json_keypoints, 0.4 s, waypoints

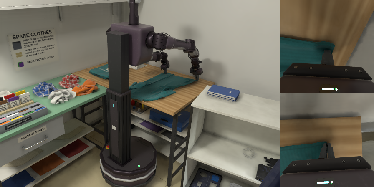R 702 -247 830, 34 -6 -94, 3 -100 7, 3. L 669 84 819, 34 0 -94, 93 17 33, 0. Base. Camera -1246 -1131 1661, 70 57 -43, 64 -77 2
{"right": {"points": [661.3, -239.6, 943.2, 701.3, -235.4, 829.6, 702.0, -258.0, 831.3]}, "left": {"points": [628.2, 84.9, 931.9, 678.2, 86.1, 822.3, 659.6, 82.7, 815.7]}, "base": [0.0, 0.0, 0.000]}

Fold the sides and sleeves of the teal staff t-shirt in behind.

{"right": {"points": [661.5, -239.8, 943.1, 701.5, -234.6, 829.4, 702.3, -259.7, 831.3]}, "left": {"points": [625.1, 85.3, 949.3, 681.9, 87.9, 842.2, 649.5, 81.9, 830.5]}, "base": [0.1, 0.0, 0.000]}
